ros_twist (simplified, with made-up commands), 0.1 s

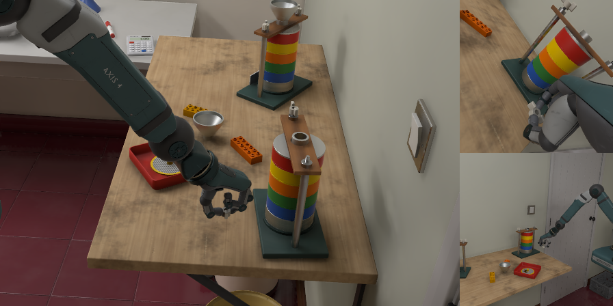R 518 315 79, 0 0 -100, 84 54 0, 5, tips 18 33 106, 18 60 108, 7 45 63. Base. Camera 654 -562 815, -13 82 -55, 98 19 5

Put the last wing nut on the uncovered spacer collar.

twist: {linear: {x: 0.074, y: 0.003, z: 0.209}, angular: {x: 0.01, y: 0.00, z: -0.07}}
gripper: {position: 0.000}
thumb: {thumb_x: 0.000, thumb_y: 0.000, thumb_z: 0.000}
index: {index_x: 0.000, index_y: 0.000, index_z: 0.000}
middle: {middle_x: 0.000, middle_y: 0.000, middle_z: 0.000}
cmd_vel: {linear: {x: 0.000, y: 0.000}, angular: {z: 0.00}}
